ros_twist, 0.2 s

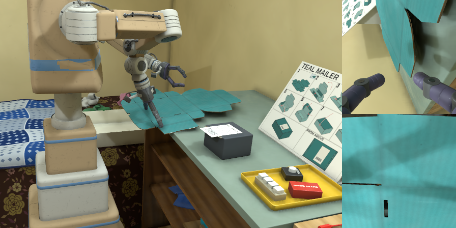R 332 -28 815, 34 1 -94, 1 100 1, 126, tips 0 -101 126, 0 102 129. L 568 259 890, 56 -79 -25, 2 32 -95, 35, tips 0 26 146, 0 -25 147. Base. Camera -111 -1331 1336, 35 87 -34, 94 -35 5

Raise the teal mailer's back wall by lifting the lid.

right_twist: {linear: {x: 0.000, y: 0.000, z: 0.000}, angular: {x: 0.00, y: 0.00, z: 0.00}}
right_gripper: {position: 0.126}
right_thumb: {thumb_x: 0.000, thumb_y: 0.000, thumb_z: 0.000}
right_index: {index_x: 0.000, index_y: 0.007, index_z: 0.000}
left_twist: {linear: {x: 0.020, y: -0.023, z: -0.085}, angular: {x: 0.06, y: 0.30, z: 0.15}}
left_gripper: {position: 0.035}
left_thumb: {thumb_x: 0.000, thumb_y: 0.000, thumb_z: 0.000}
left_index: {index_x: 0.000, index_y: 0.000, index_z: 0.000}
cmd_vel: {linear: {x: 0.000, y: 0.000}, angular: {z: 0.00}}
